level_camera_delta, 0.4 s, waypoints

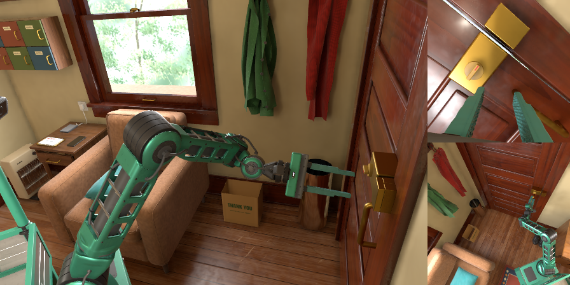R 333 561 680, 95 10 -30, -23 86 -45, 50. Camera 1665, -5 50 87, 100 9 0

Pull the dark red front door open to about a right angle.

R511557495435486536500
